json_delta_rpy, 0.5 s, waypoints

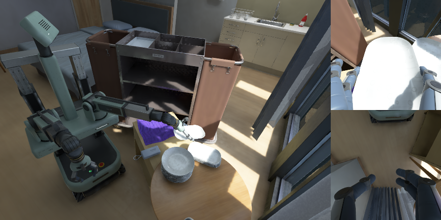R 561 -91 749, 10 1 -99, 0 100 1, 45, tips 0 -32 145, 12 30 147, -12 30 147. L 647 598 719, 30 68 -66, 88 -47 -8, 126, tips 0 79 142, 12 -94 135, -12 -64 149. Camera 1126 -104 1594, -56 52 -64, 65 76 6

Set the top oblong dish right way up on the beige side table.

{"right": {"position": {"x": 0.0, "y": -0.1, "z": 0.0}, "rotation": {"roll": 0.0, "pitch": -0.1, "yaw": 0.0}, "thumb": {"thumb_x": 0.0, "thumb_y": -0.1, "thumb_z": 0.4}, "index": {"index_x": 0.0, "index_y": 0.3, "index_z": 0.0}, "middle": {"middle_x": 0.0, "middle_y": -0.2, "middle_z": 0.0}}, "left": {"position": {"x": -53.6, "y": -18.2, "z": -85.7}, "rotation": {"roll": 0.1, "pitch": 0.4, "yaw": 10.4}, "thumb": {"thumb_x": 0.0, "thumb_y": -10.9, "thumb_z": 3.5}, "index": {"index_x": 0.0, "index_y": 0.1, "index_z": 0.1}, "middle": {"middle_x": 0.0, "middle_y": 19.9, "middle_z": 2.8}}}
